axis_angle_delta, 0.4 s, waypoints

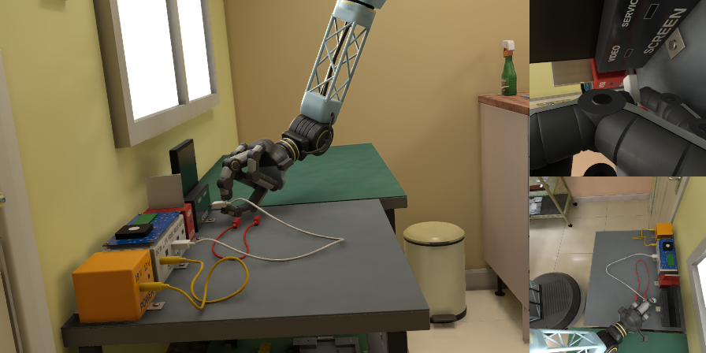R 832 -365 865, 86 41 -31, -30 -10 -95, 3, tips 0 4 162, 30 -52 58, 0 30 178, -30 -53 56. Camera 1006 782 1126, -22 -96 -20, -97 24 -10

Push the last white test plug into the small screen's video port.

position: 0.4 -0.2 -0.2; rotation: -0.44 -0.82 -0.36 0.5; gripper: 0.0; thumb: 0.0 0.8 -0.6; index: 0.0 0.3 -0.4; middle: 0.0 -1.8 -0.5; ring: 0.0 0.3 -0.4
